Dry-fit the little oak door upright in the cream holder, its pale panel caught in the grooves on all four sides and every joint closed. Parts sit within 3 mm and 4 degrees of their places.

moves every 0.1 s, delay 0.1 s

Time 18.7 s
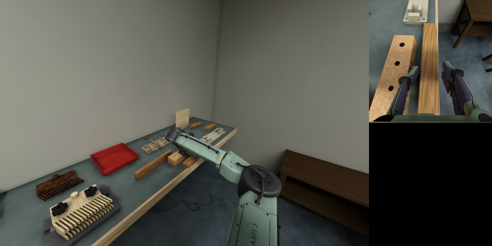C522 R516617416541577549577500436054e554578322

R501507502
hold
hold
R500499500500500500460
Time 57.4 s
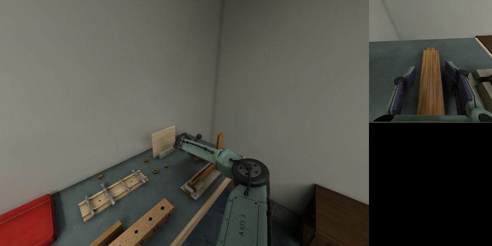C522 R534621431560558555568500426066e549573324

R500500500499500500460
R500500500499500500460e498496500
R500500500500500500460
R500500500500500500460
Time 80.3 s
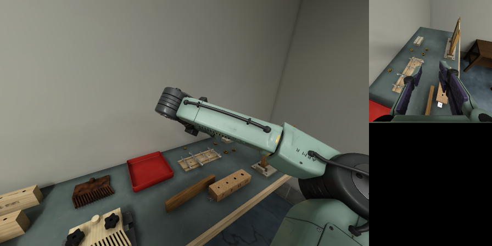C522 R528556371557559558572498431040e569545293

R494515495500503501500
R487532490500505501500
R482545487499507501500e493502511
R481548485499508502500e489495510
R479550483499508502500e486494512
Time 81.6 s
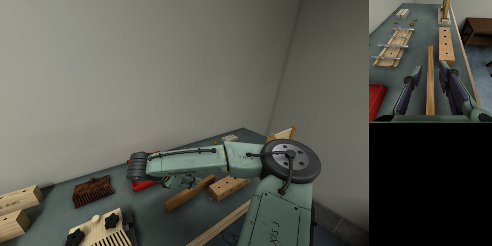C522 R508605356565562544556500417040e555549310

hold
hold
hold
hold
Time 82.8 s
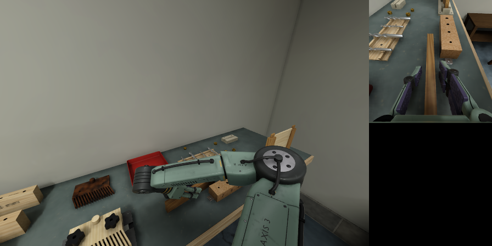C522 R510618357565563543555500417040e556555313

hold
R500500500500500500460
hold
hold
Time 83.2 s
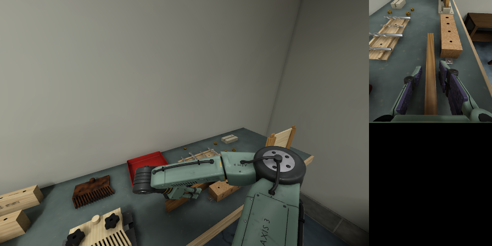C522 R510619357565563543555500417037e556555313

hold
hold
hold
hold
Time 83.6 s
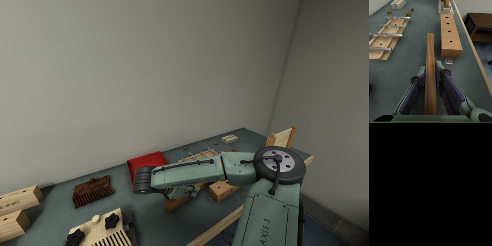C522 R510619357565563543555500417019e556556313

hold
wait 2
R502484501
R507468503e505482485
R518459508e513478475
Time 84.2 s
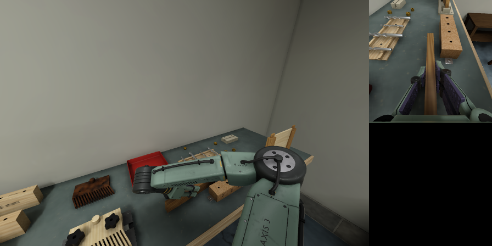C522 R510618357564563543556500417019e556555313

R529460514500501500500
R538463520
R542468522501502499500
R543473523501502499500
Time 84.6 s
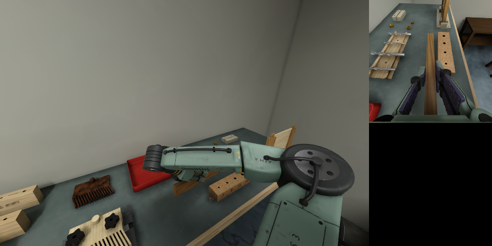C522 R521600362564564542555500416019e564547301

R544475524e513494477
R544476525500501500500e511495480
R544477526500502500500e508497485
R544478527e509508492
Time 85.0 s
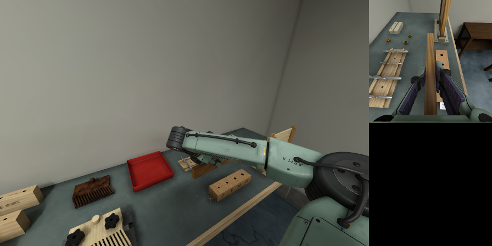C522 R539590372566564540553499415019e570545291

R545478527501501499500e510514497
R545478527501501499500
R544477528501502499500
R543478527
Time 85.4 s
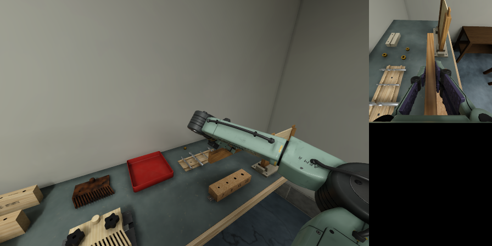C522 R558580384567564539551499414019e573549289

R543477527e501511508
R544477527501500500500e500512511
R544478527501501500500
R545477526501501499500
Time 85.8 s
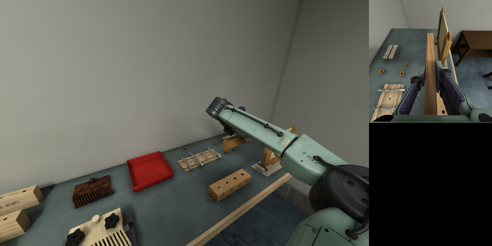C522 R576571394567564537549499413019e573552292

R545477524e491504515
R547479522e492509517
R548481520501500499500e489506518
R550484517e488501516
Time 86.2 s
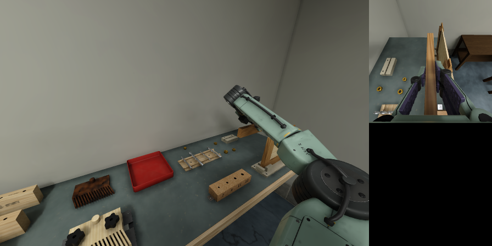C522 R596562404567564537548499412019e569553298

R552485513e486499516
R554490508e487501514
R553494504e486503514
R547499500e488503512
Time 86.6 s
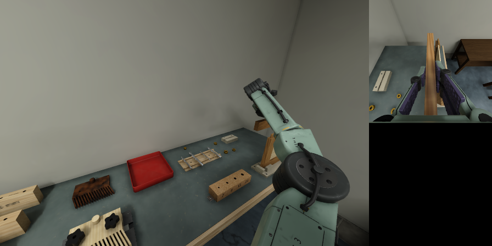C522 R618556409567564537548500412019e563553305

R537504499501499498500e493502509
R521508500e501505502
R508510501501500499500
R500507502
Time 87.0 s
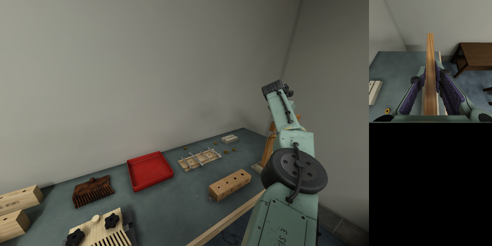C522 R634558409568563538549500413019e560554309

hold
hold
hold
R499500500
R499501500
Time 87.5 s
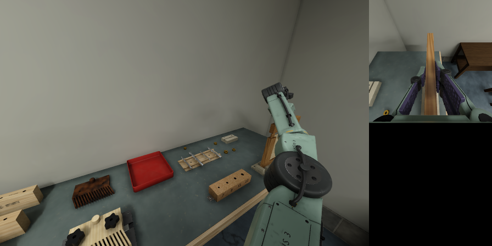C522 R634559409568563538549500413019e562556308

R499505500
R499510500
R499513500
R500513500500499501500
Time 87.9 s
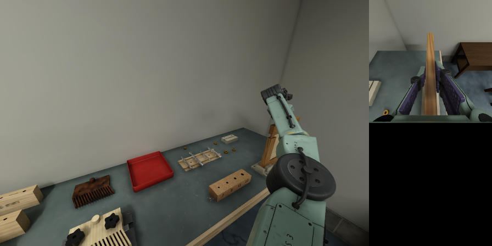C522 R634562409568563538549500413019e564557307

R500512501500499500500
R500513500
hold
hold
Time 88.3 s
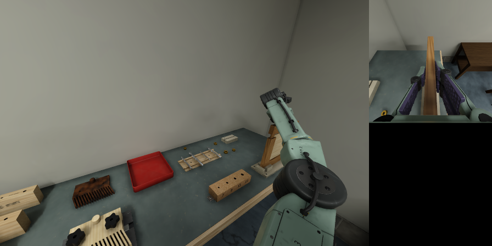C521 R634564409569561539549500413019e567559305

hold
hold
hold
R500501500499500501516
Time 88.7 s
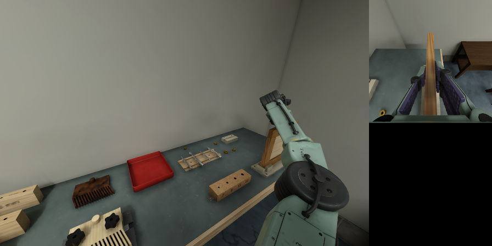C522 R634567409568563538549500413019e567560305

R500500500
hold
hold
hold
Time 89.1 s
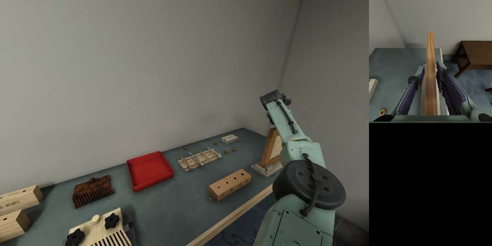C522 R634567409567564538549500413032e567560305

hold
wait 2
R497490498
R495479497
R492471495
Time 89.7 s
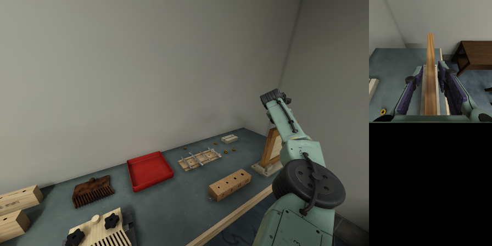C522 R633564409567564538549500413035e566559305

R489470493
R482470486
R474469479
R469472472
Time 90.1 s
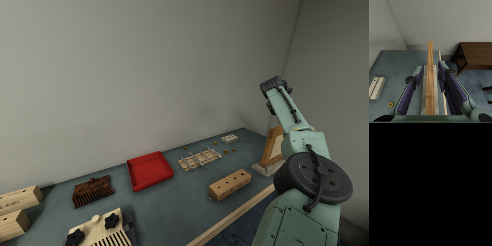C522 R627552404567563538549500413035e565553304

R468477471
R470483473
R475487477
R482491483
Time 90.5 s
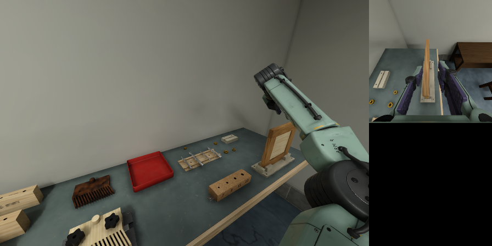C522 R614543393568563538549500413035e571548292

R488494489
R494498495
hold
hold
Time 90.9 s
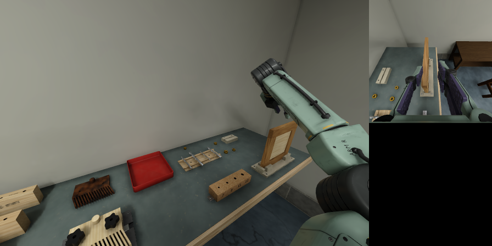C522 R610540389567563538549500413035e573547288

hold
hold
hold
hold
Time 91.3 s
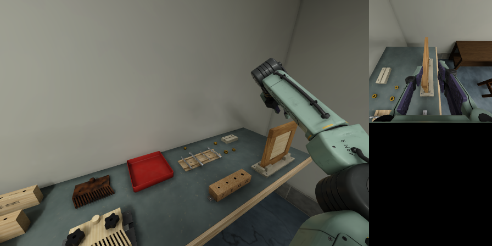C522 R610540389567564538549500413035e573547288

hold
hold
hold
hold
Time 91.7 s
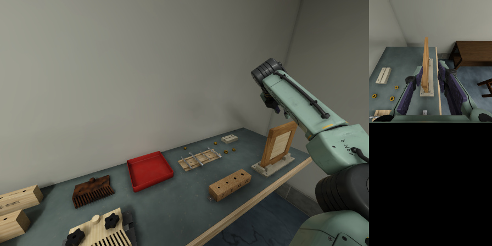C522 R610540389567564538549500413035e573547288

done
